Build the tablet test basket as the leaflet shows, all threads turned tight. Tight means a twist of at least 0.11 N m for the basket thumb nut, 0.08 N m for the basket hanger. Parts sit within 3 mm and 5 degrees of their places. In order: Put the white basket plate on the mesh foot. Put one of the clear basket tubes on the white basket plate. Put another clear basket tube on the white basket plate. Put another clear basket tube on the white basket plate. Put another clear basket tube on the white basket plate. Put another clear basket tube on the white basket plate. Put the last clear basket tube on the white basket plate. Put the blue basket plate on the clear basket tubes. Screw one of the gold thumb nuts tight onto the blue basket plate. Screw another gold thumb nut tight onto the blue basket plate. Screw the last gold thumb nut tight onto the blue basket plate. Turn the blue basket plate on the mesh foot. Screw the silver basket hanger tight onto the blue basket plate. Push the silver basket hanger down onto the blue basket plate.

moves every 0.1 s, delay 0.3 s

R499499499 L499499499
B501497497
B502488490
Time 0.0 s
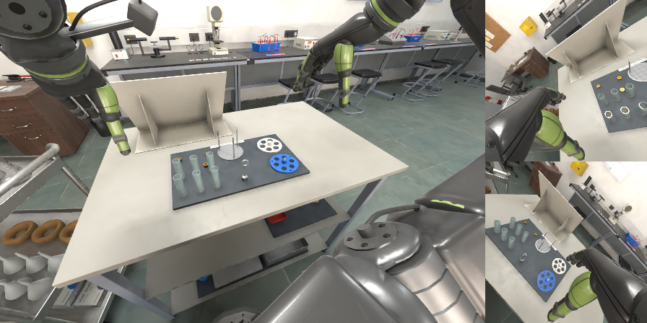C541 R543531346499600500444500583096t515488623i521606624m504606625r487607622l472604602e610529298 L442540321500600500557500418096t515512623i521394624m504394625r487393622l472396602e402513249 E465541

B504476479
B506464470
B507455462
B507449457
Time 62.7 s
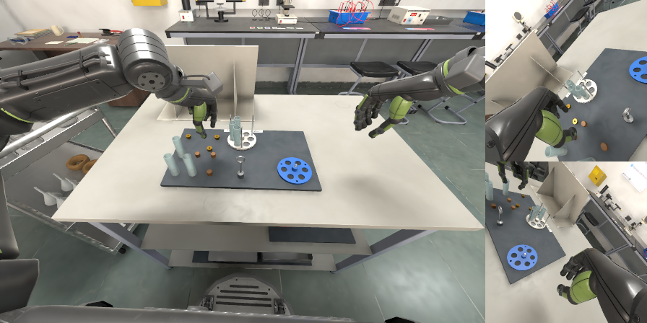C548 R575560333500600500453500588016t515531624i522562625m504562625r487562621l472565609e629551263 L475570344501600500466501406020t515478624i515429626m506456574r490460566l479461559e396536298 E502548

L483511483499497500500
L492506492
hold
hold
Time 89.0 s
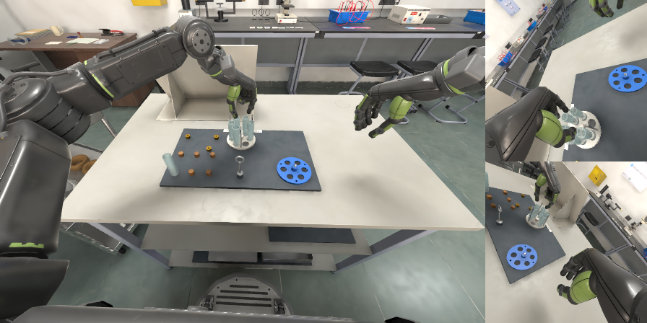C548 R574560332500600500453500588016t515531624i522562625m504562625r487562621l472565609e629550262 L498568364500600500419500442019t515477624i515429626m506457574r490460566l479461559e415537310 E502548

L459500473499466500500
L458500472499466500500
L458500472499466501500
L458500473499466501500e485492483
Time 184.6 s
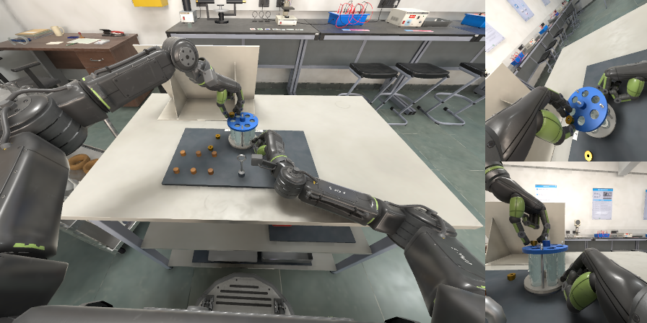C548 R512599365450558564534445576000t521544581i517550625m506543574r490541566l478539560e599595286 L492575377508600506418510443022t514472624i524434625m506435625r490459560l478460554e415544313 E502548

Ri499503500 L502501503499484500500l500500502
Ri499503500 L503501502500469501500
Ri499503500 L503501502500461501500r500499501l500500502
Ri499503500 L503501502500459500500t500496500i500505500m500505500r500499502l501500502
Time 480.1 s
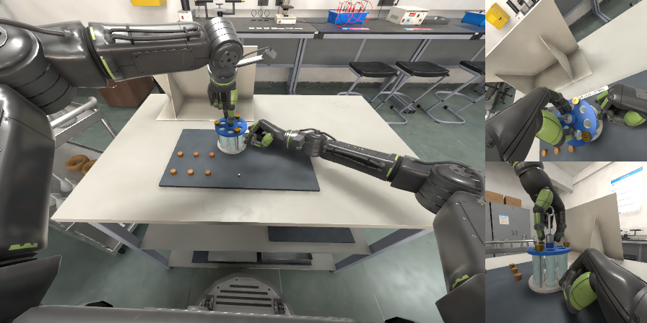C548 R505598366418558502464446576000t521544580i519540621m506543574r490541566l478539560e603570294 L490572365504599487529486405028t515475624i524432626m506432625r490460566l478461560e429520310 E502548

L499499499500499500500t500496500i500506499m500504500
Lt500496500i500504499m500504500
Lt500501500i499501499m500505500
Lt500498500i499502500m500501500
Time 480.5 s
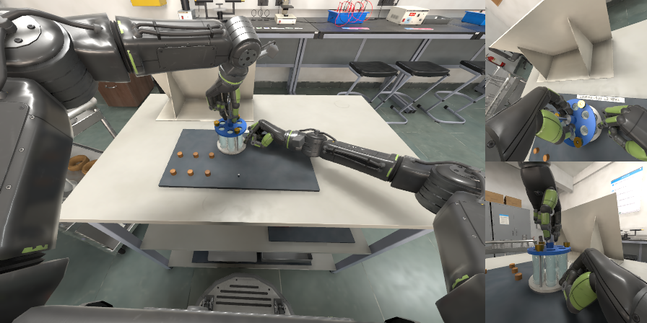C548 R504598366418558502464446576000t521544581i518541622m506543574r490541566l478539560e603570294 L491572365508599489561486422017t515470624i524440626m506437625r490460566l478461560e436518310 E502548

Lt501484495i498508497m499506497r500500498l500500498
Ri499500500 Lt503471489i497514495m499511494r500500497l501500497
Ri499501500 Lt503474490
Li497514495m500512494r500500497l501499497
Lt502474490r500500497
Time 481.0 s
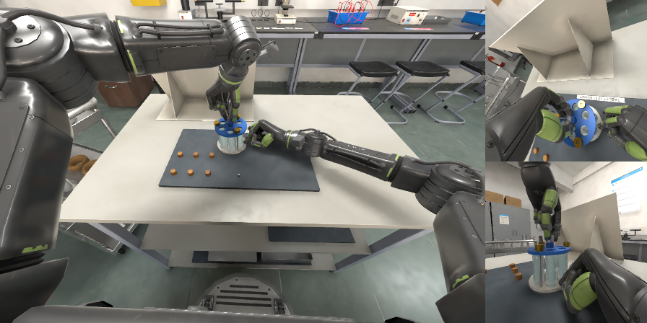C548 R505598366418558502464446576000t521544581i518541622m506543574r490541566l478539560e603570294 L491572365508599489561486422012t515468624i524442625m506440625r490460565l478461559e436518310 E502548

Lt502473489i498515494m499513494l500500498
L499499499500506500500r500500497l500500498
L499499498500514500500t503469486i497516493m499514493l500500498
Ri499500500 L498499498500519499500t503467484m500517491r500499497l500499498
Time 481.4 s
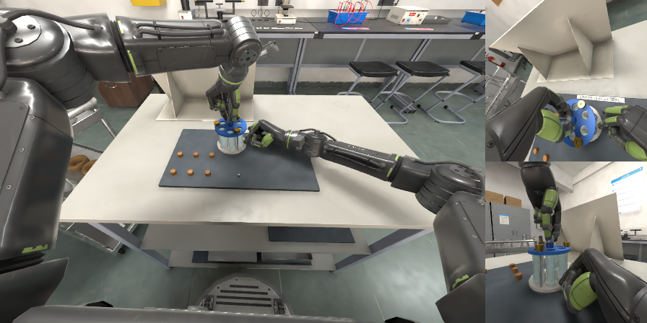C548 R505598366418558502463446576000t521544581i518541621m506543574r490541566l478539560e603570294 L491572365508599489561486422011t516468624i523442626m507440625r490460561l479460555e436518310 E502548

R499505500i499499500 L498499499499521499500t503467484i496514494l500499498
L499499499499516499500t501467484i495516493e489501498
Ri500499499 L500499499500508499500t498468485r499499499l500499499
hold
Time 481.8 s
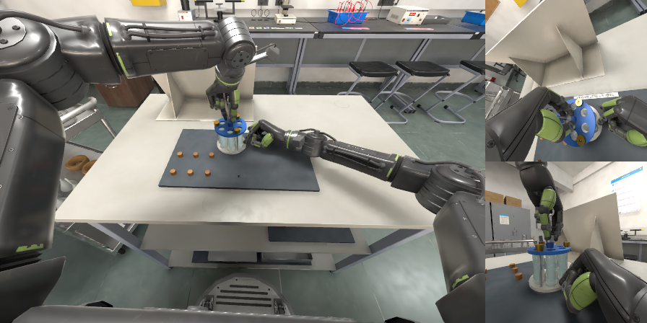C548 R504598366418558502464446576000t521544581i518541622m506543574r490541566l478539560e603570294 L490572365506599488543487411009t518466624i525444625m506440625r490459558l479459553e433519310 E502548

Ri500499499
L499499499t496468484r500499499l500500499
L499499499500505499500
Ri500498499 L499499499500512499500
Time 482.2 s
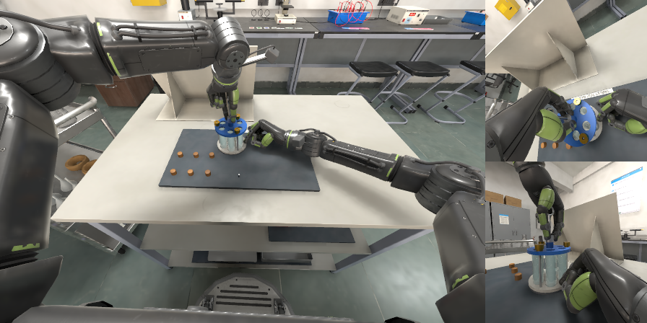C548 R505598366418558502464446576000t521544581i518542622m506543574r490541566l478539560e603569294 L491572365504599487533487407009t520466624i524443625m507440625r490458557l478458551e430519309 E502548

Ri500497499 L499499499499517499500t495468485
L500499499499519499500
Ri500496498 L500499499500515499500t492468485m498516492r500499500
hold
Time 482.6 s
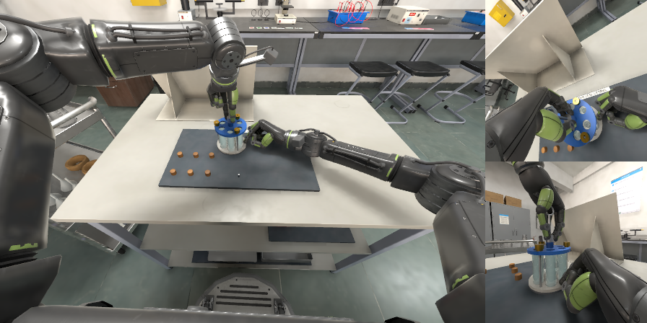C548 R504598366418558502464446576000t521544581i518542622m506543574r490541566l478539560e603570294 L490572365503599487523487404009t521466624i524443626m507440625r490458556l478458551e428519309 E502548

hold
Ri501496498 Lt491471486i497519492m502516491
Ri501495498 Lt494472487i497517493m502517491
Lt495486495i497508497m501508496
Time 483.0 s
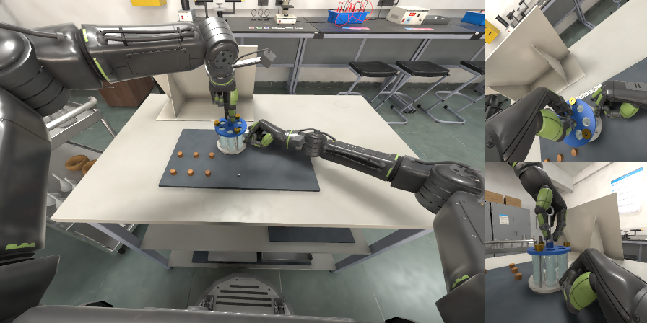C548 R504598366418558502464446576000t521544581i518542622m506543574r490541566l478539560e603570294 L491572364501599487506487401007t521464623i523443625m503441625r490457556l478458551e425521309 E502548

L499499499499501500500t499499500i497499500m499500500
Lt500502500i499497500m499497500
Lt500504500i500496500m499495500
Lt497511500i499487500m499488500r500502502l500501502
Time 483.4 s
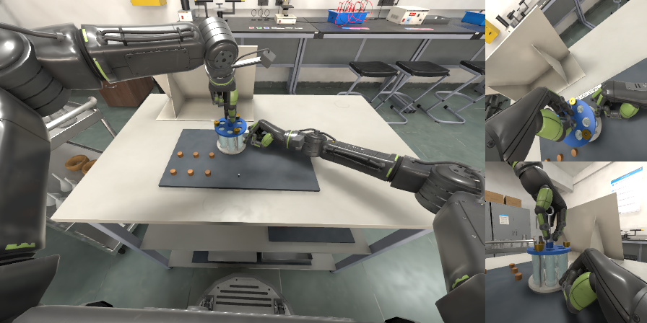C548 R504598366418558502464446576000t521544581i519541622m506543574r490541566l478539560e603570294 L491572364501599487507487401007t521465624i524443625m503441625r490457556l478458551e424521309 E502548

Lt495517500i499482499m501486500r500501503l500501503
Ri500496498 Lt495512500i499486499m503490500r500502507l501502506
Ri500497498 Lt497506500i500495499l501500504
Li500501500r500500504l500500502
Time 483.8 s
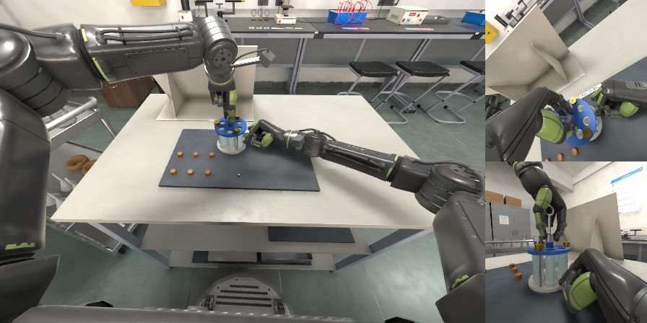C548 R504598366418558502464446576000t521544581i519541622m506543574r490541566l478539560e603570294 L490572364501599486506486401025t520473624i524433626m502432625r490458557l478459552e424521309 E502548

Lt499500500m501500500r500500502l500500502
Lr500500502
hold
Ll501500501
Lr500501501l501500501
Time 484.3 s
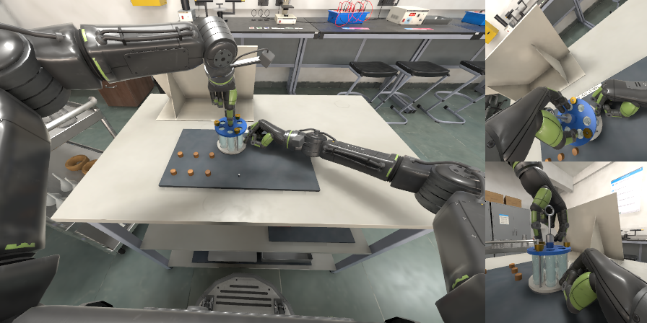C548 R504598366418558502464446576000t521544581i518541621m506543574r490541566l478539560e603570294 L490572364501599486506486401041t516482624i523425625m506425625r490459564l478460557e424521309 E502548

Ri501496498
Ri501495498 Ll500501501
hold
L500491500
L500478501
L500464501e506484494
Ri500496498 L500454500e508480492
R500500499 L499449499e509480492
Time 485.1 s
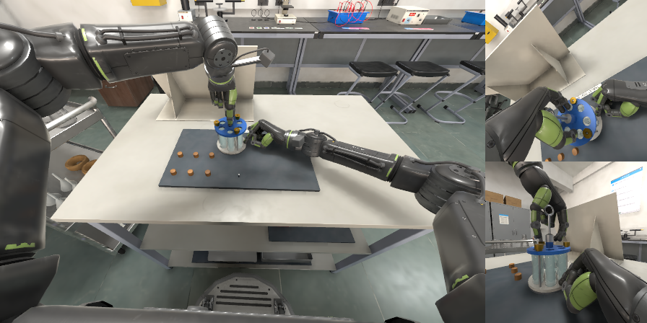C548 R504598366418558502464446576000t521544581i519541622m506543574r490541566l478539560e603570294 L491571364501599486506486401041t515482624i523425625m506425625r490460566l479461559e425521309 E502548

R500493499i500497498 L499448499t500502500i500498500m500498500e511481492
R501490499 L489458496501501500500t500509500i500490500m500490500
R501491499i498505502 L472473491504502500500
R508491500i498509504 L455484487506504500500
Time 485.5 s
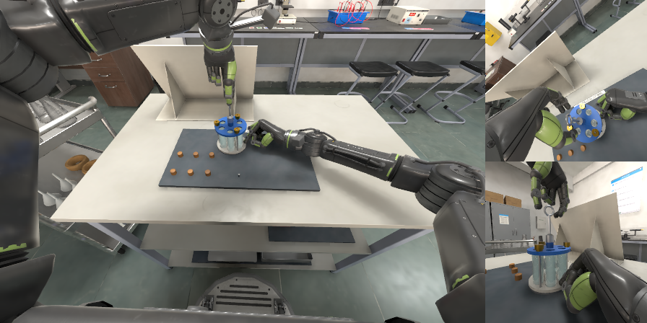C548 R504598366419558502463446576000t521544581i519540621m506543574r490541566l478539560e603569294 L491553365501599486506486401041t515482624i523425625m506425625r490460566l479461559e428513306 E502548

R519489502i498508504 L446491484506505500500
R528483504i499505502 L443494484506505500500e446508474
R531476505 L445494484507505500500e449510471
R530469504500499500500 L460496487505504500500
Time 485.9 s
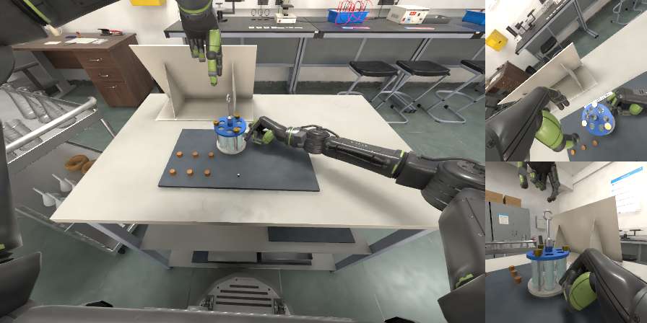C548 R506595366419558502463446576000t521544581i518543622m506543574r490541566l478539560e604566294 L480540362500600491503491400059t515490624i523416625m506416625r490460566l479461559e418509300 E502548

R529467503 L482498493
R528467503
R527466502i500502501
R526465500
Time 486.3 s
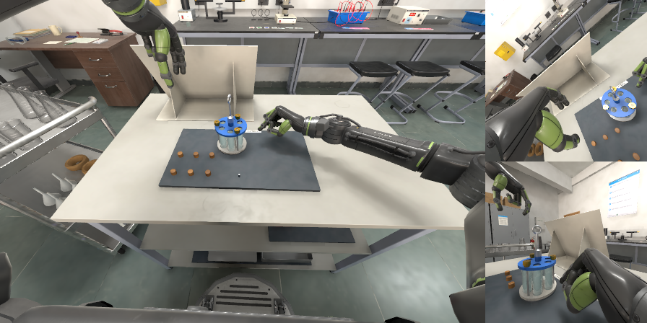C548 R519585368419558502463446576000t521544580i518546624m506543574r490541566l478539560e611558290 L459538356501600500496500400060t515491624i523416625m506415625r490460566l479461559e398513289 E502548

R525464498500500499500
R517472498
R507487499
hold
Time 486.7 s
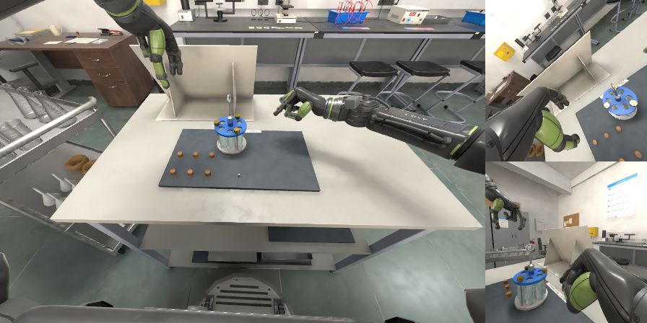C548 R531571369419558502463446576000t521544581i518547624m506543574r490541566l478539560e614548286 L458539356500600500495500400060t515491624i523416625m506415625r490460566l479461559e397514289 E502548

R500500500
hold
hold
hold
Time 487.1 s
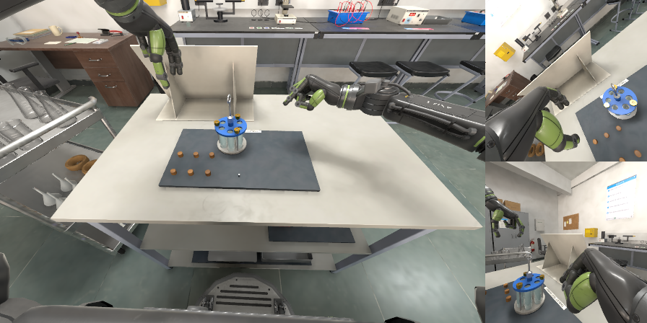C548 R535564369419559502463446576000t521544581i518548625m506543574r490541566l478539560e616543284 L458538356500600500495500400060t515491624i523416625m506415625r490460566l479461559e397514289 E502548

hold
hold
hold
hold
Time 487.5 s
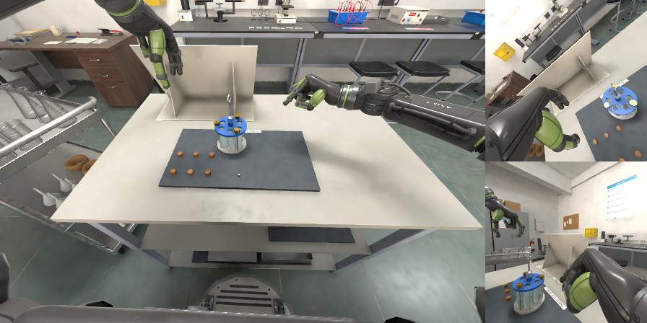C548 R535564369419559502463446576000t521544581i518548625m506543574r490541566l478539560e616543284 L458539356500600500495500400060t515491624i523416625m506415625r490460566l479461559e397514289 E502548

hold
hold
hold
hold
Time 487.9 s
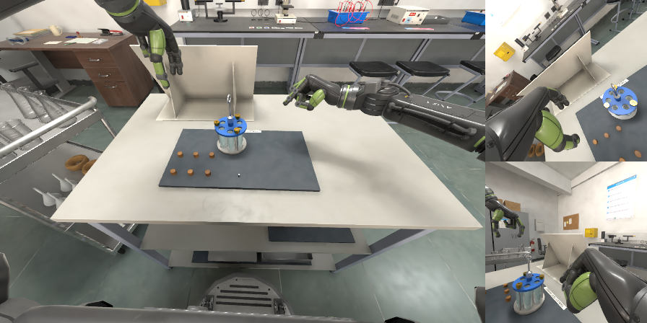C548 R535564369419559502463446576000t521544581i518548625m506543574r490541566l478539560e616543284 L458539356500600500495500400060t515491624i523416625m506415625r490460566l479461559e397514289 E502548

done
